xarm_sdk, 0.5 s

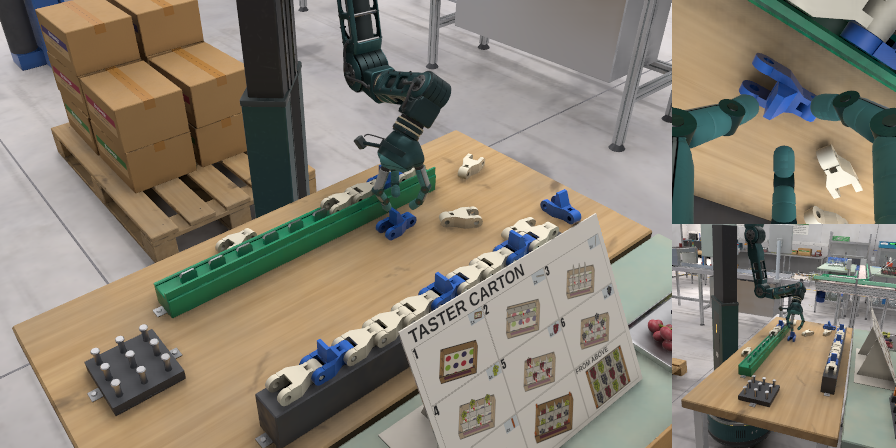R 212 -322 82, -2 -3 -100, 73 68 -4, 47, tips 0 -31 153, 28 16 152, -28 16 153. Base. Camera 262 -1548 921, -12 80 -59, 99 13 -4
arm.set_servo_cartesian([212.4, -322.4, 81.6, -178.0, 0.2, 133.2])
arm.set_gripper_position(269)
arm.move_thumb(0.0, -30.9, 152.6)
arm.move_index(27.8, 16.0, 152.0)
arm.move_middle(-27.7, 16.0, 152.6)
base.move(0.0, 0.0, 0.0)

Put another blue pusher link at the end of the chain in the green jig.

arm.set_servo_cartesian([212.5, -322.8, 45.3, -177.6, -0.1, 132.7])
arm.set_gripper_position(271)
arm.move_thumb(0.0, -31.0, 152.5)
arm.move_index(27.6, 16.1, 152.0)
arm.move_middle(-27.2, 16.2, 152.5)
base.move(0.1, 0.0, 0.0)
